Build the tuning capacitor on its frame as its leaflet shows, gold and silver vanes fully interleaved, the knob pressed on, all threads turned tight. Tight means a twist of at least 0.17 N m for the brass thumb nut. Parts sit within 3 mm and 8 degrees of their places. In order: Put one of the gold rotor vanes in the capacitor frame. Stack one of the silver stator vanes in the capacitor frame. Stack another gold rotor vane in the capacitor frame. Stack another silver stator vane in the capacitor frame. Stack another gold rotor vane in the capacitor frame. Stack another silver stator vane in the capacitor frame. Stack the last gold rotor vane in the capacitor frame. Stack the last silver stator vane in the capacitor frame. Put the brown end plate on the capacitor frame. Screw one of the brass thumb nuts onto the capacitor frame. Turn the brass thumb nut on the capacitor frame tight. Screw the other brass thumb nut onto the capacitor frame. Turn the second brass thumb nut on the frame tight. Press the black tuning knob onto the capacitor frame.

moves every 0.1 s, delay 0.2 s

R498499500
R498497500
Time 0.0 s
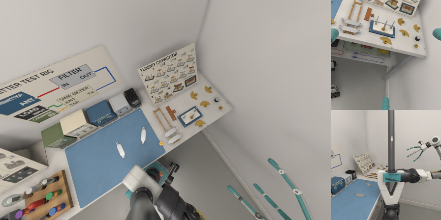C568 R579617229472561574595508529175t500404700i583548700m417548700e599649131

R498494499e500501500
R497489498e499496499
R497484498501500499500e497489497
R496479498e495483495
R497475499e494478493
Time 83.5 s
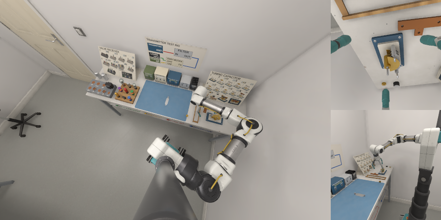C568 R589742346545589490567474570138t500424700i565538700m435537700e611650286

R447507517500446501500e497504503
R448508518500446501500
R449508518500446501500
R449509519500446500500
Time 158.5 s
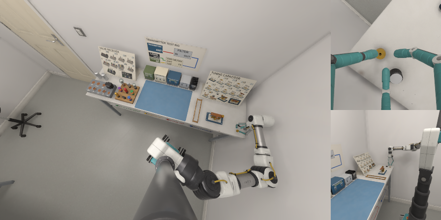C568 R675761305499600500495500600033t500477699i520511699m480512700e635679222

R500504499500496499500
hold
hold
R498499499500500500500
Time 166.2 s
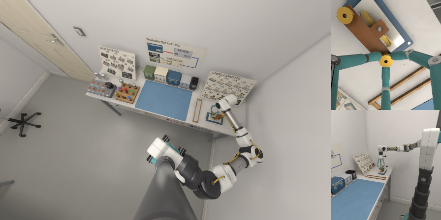C568 R614753342499600501401499512019t500485699i513508699m486508699e628683250

R498499499500565500500e496510500
R498499499500565499500
R497498499500564500500
R498499499500564500500
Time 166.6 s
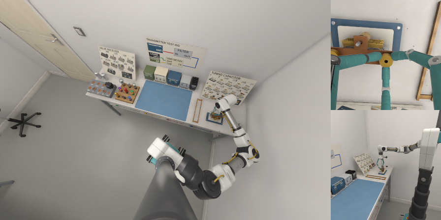C568 R613753342500600501432499574019t500485699i513508699m486508699e626686250

R498498500500565500500
R498499500500565500500
R498499500500565500500
R498499500500565500500e492512503
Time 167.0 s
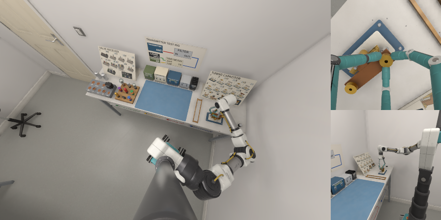C568 R613753342500600500516499599019t500485698i513508699m486508699e623693251

R498499500500565500500e497503502
R498498500500565500500e498501502
R498498500500565500500e500499502
R498498500500565500500e500500502
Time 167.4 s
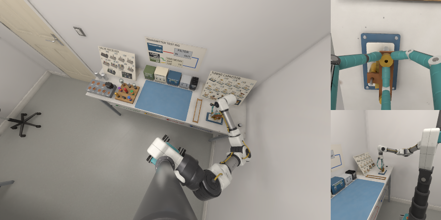C568 R613753342500600500583500556019t500485698i514508699m486508699e621695252

R499498501500565500500e499501502
R499498500500565500500e501498501
R499499500500561500500
R499499500500542499500
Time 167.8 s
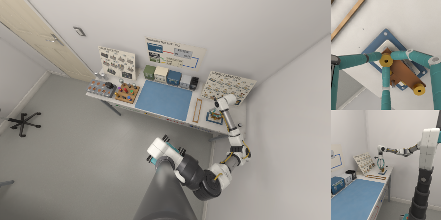C568 R613753342500600500598500479019t500485699i514508699m486508699e621696252

R499499500500521499500
hold
hold
hold
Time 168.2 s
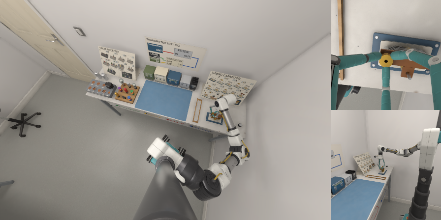C568 R613753343500600500578500437019t500485699i514508699m486508699e620697253

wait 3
Rt499514496m521487491
hold
hold
R498499501500498500500t500507498i490494496m511493496
R498499501500496500500t500501500i500500501m500500501
R498499500500494500500t500499500i501501500m499501500
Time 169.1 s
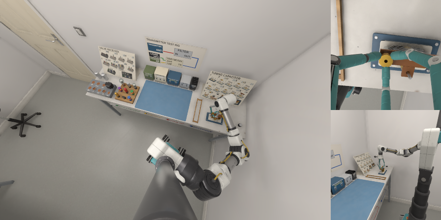C568 R614753343500600500578500437019t500484699i514508699m486508699e620697253

R499499500500492500500t500498500i501501500
R499500500500488500500t500498499i502500499m499500499
R499499500500482500500t500497500i502501500m498501500
R498499500500466500500i502501500e507489499
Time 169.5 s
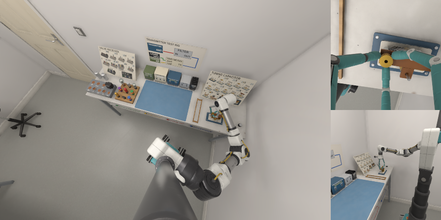C568 R613753343500600500584500445024t500482699i515509699m483509699e621696253

R498499500500450500500m499501500
R499498500500439500500t500498500i502501500
R498499499500436500500m499501500
R499498499500435500500e509484498
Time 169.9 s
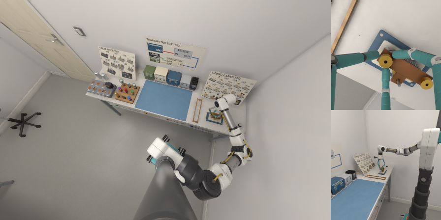C568 R613753343500600500600500496029t500480699i518511699m482510699e623692253

R498499499500435500500
R499498500500435500500t500499500
R498499500500435500500
R499498499500434500500m499500500
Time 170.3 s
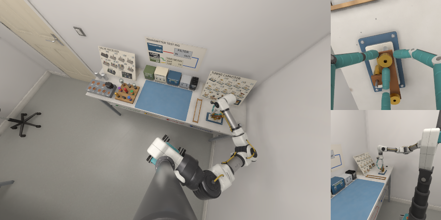C568 R613753343501600500572499570031t500478699i519511699m481511699e626687252

R499498499500434500500e506486499
R499498499500434500500i501500500
R499499500500435500500
R498499500500435500500
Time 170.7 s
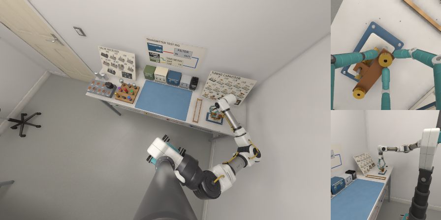C568 R613753343500600501498499600032t500477699i519511699m480511699e628682251

R499499500500435500500
R499499500500435500500e504487500
R499499499500435500500
R499498499500434499500
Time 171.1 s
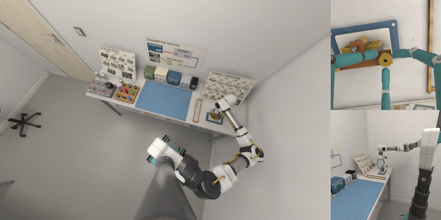C568 R613753343500600501426499568032t500477699i519511699m480511699e629679251

R498499499500434499500
R498499500500434500500
R498498500500435500500
R499498500500435500500e502491502
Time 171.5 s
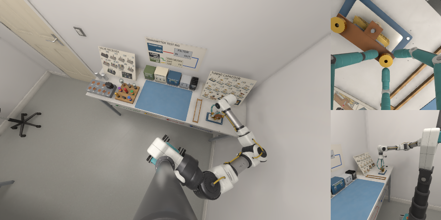C568 R613753343500600500400500492032t500477699i520511699m480511699e630676252

R499498500500435500500
R499499500500435500500
R498499500500434500500
R498499500500434500500e502490500
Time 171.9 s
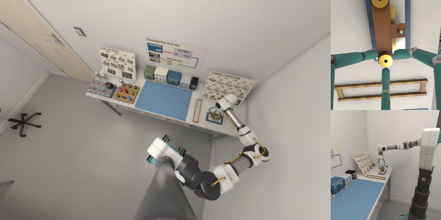C568 R613753343499600500437499423032t500477699i520511699m480511699e630672253

R498498499500438500500
R498498499500457500500
hold
R499499500
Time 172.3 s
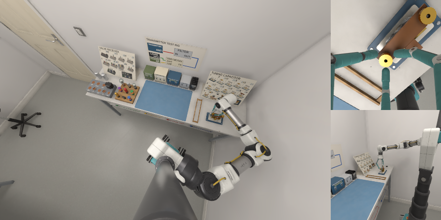C568 R613753342499600499505499400032t500477699i520511699m480511699e631669253

hold
hold
R498499500500501500500t500502500i498499500m502499500
R498499500500503500500t500507500i494496500m504498500
R498499500500504500500t500504500i497498500
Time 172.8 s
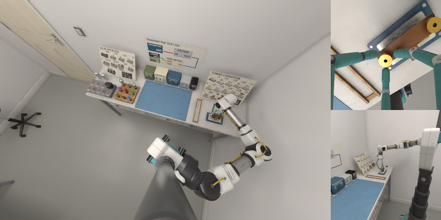C568 R613753342499600499510499401032t500478699i519511699m480511699e631669253

R499498500500504500500t500504500i496498500m504498500
R499498500500506500500t500499500i500501500m504498500
R499499499500510499500m504498500
R498499499500527499500t500504499i494497498m505497498
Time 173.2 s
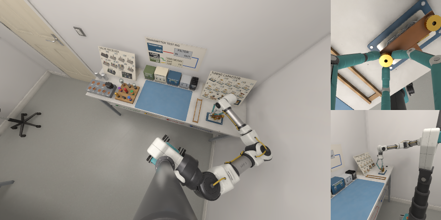C568 R613753342499600499506499400023t500482699i516509699m485509699e631670253

R499499500500545500500t500511497i487492495m512493495
R499499500500558500500t500509497i489494496m510494496
R499499500500562500500t500510497i487493496m511491496e500505496
R499498499500563499500t500511496i485492494m513489494
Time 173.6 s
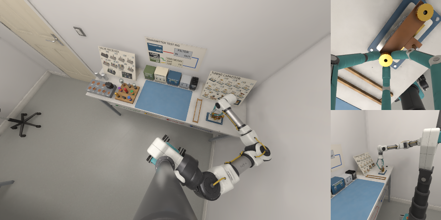C568 R613753342499600500468499405020t500483699i514508699m487509699e631672253

R499498499500563499500t500512496i483491494m515489493
R499498500500563500500t500513496
R499498500500564500500m516489493
R499498499500564500500i483491493m516488493
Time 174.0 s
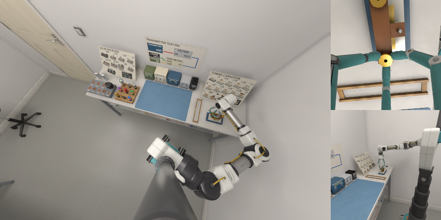C568 R613753342500600500411500455019t500484699i514508699m487508699e630674252

R498498499500563500500t500513496i482491493m517488493e499506499
R498499499500563500500t500514496i481490493
R498498500500563500500t500514495m518488492
R498498500500564500500t500515495i481490492m518487492
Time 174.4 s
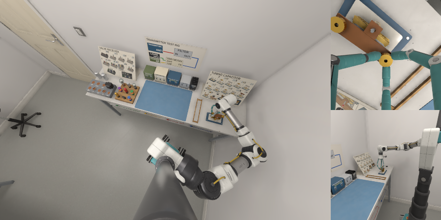C568 R613753342500600501405499532019t500484699i513508699m487508699e630677251

R498498500500563500500i480489492m519487492
R498498500500563500500m519487491
R498498500500563500500m520487491e496509501
R498498500500564500500t500516495i479489492m520486491
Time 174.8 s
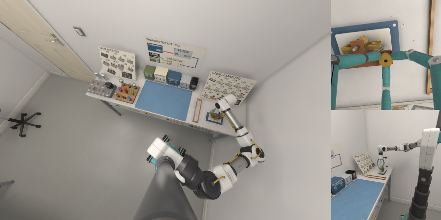C568 R613753342500600501455499590019t500484699i513508699m487508699e628681251

R498498500500564500500t500517494i479489491m521486491
R498499499500563500500i478489491m521486490
R499498500500563500500i478488490m522485490e496510501
R498498500500563500500
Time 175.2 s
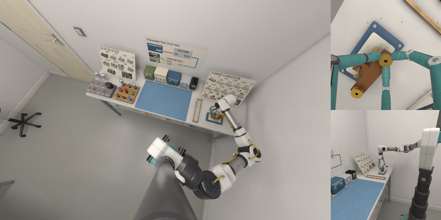C568 R613753343500600500532499595019t500484698i513509699m487508699e626685251

R498498500500564500500
R498498500500564500500
R498498500500563500500
R498498500500563500500e493512502
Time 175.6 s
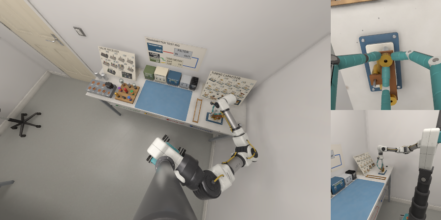C568 R613753343500600500590500544019t500484698i513509698m487508699e624689252

R498498500500563500500
R499498500500563500500
R498498500500560500500
R498498500499542499500e495508501
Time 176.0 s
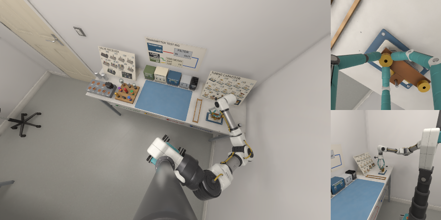C568 R613753343500600500595500467019t500484698i513509698m487508699e621695252

hold
hold
R498498500500501500500i478487490m523486490
hold
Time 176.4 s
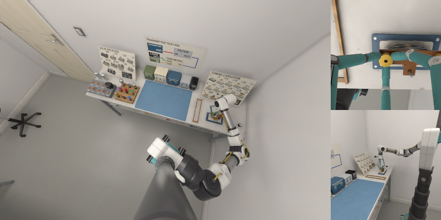C568 R613753343500600499570499428019t500484698i513509699m487508699e620697253

Rt500513496i483490493m517490493
R499498499500498500500t500504499i494497498m506496498
R499498499500496500500t500499500i501500500m499500500
R499498500500494500500t500499500i501500500m499500500
R498498500500492500500t500499500i501501500m499500500
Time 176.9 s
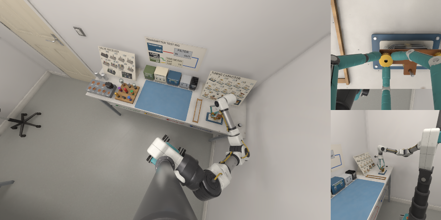C568 R613753342500600499570500429020t500484699i514510699m486509699e620696253

R498499500500488500500t500498500i501501500m498501500
R499499499500481500500i502501500
R499499499500467500500
R499498500500452500500m498501500
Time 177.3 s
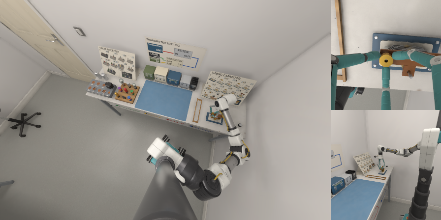C568 R613753343500600499578500438025t500481699i515511699m484510699e621696253

R498498500501442500500t500498500i502500500e509485498
R498499500500439500500m498501500
R499499500500438500500i502500500
R499499499500438500500
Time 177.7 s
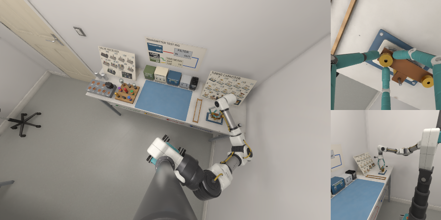C568 R613753342500600499600500492029t500479699i518511699m482511699e624691252

R499498500500438500500
R498499499500438500500t500499500e507486497
R498498500500438500500
R499499499500438500500
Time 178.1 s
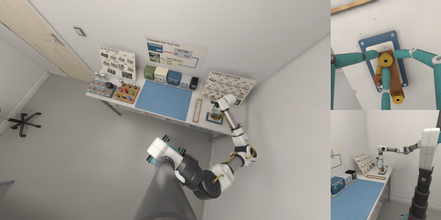C568 R613753343501600500577500564031t500478699i519511699m481511699e626687252

R499499500500438500500
R499499499500438500500
R499498500500438500500
R498498500500438500500e505487500
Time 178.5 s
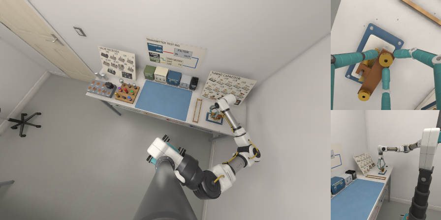C568 R613753342501600500510500599032t500478699i519511699m481511699e628683251

R498499500500438500500
R499499500500438500500
R499499499500438500500
R499498500500438500500
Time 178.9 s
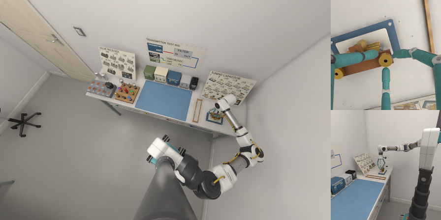C568 R613753343500600501438499578032t500478699i519511699m481511699e629679251

R498498500500438500500
R498499500500438500500e503488502
R498499500500438500500
R499499500500438499500
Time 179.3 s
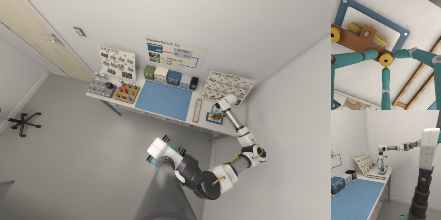C568 R613753342499600501401499513032t500478699i519511699m481511699e630676252

R499499499500438499500
R499499500500438500500
R499498500500438500500
R499498500500438500500
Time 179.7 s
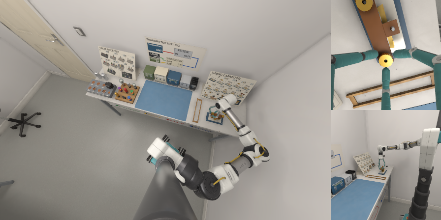C568 R613753342500600500420500440032t500478699i519511699m481511699e631672252

R498498500500438500500e501492502
R498499500500441500500
R498499500500459500500
hold
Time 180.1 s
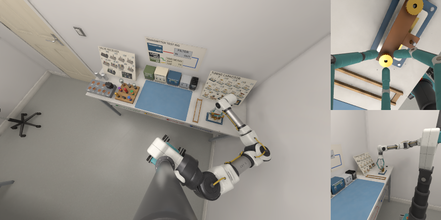C568 R613753343499600499484499401032t500478699i519511699m481511699e631670253

R498499500500494500500
hold
hold
R499499499500502500500t500501500i499499500m502499500
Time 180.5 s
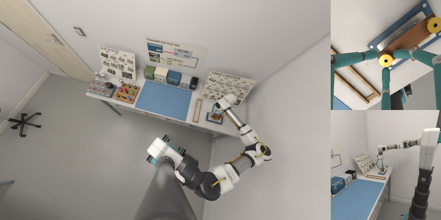C568 R613753343499600499511499401032t500478699i519511699m481511699e631669253

R499498499500503500500t500507500i497498500m504497500
R499498499500504500500t500509500
R499498500500504500500t500503500i497498500m504498500
R499499500500506500500t500498500i497498500m504498500
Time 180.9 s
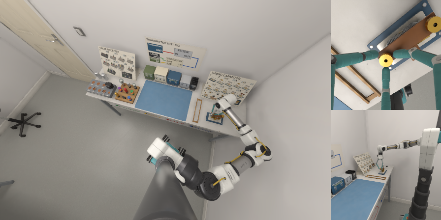C568 R613753342499600499509499400025t500482699i517510699m484509699e631670253

R499499500500510499500i497498500m501500500
R499499500500527499500t500503499i497498499m504498498
R499499500500545500500t500511497i488494496m513492495e500504498
R499499500500558500500t500518495i480489492m522487491
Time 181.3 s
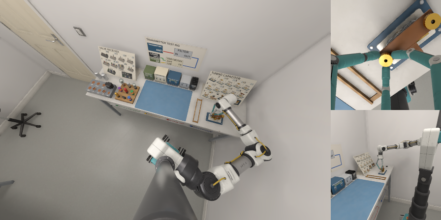C568 R613753343500600499499499400023t500481699i515508699m485509700e631670253

R499499499500562500500t500515495i479490492m520486491
R498499499500563499500t500511496i483493493m516487493
R498499499500563500500i483495494m516485493
R499499500500563500500m516486493e499506498
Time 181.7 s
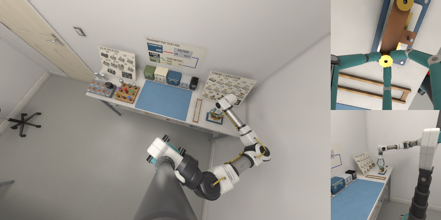C568 R614753342499600500435499424019t500485699i514506699m487511699e630673252

R499499500500564500500
R499498500500564499500
R499499500500563499500t500512496i482494493m518485492
R499499500500563500500t500514495i480493492m520484491
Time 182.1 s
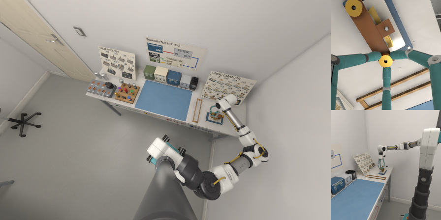C568 R613753342499600500400499493019t500484698i514507699m486510699e630675252

R499498499500563500500t500516495i477491491m522483490e498509498
R499498499500564500500t500517494i476491490m523482489
R499499499500564500500
R499499499500564500500e498507500
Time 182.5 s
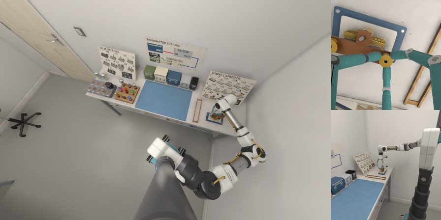C568 R613753342500600501424499565019t500485698i514507699m486510699e629679251

R499498499500563500500
R499498499499563500500
R499499499500563500500
R499499499500564500500
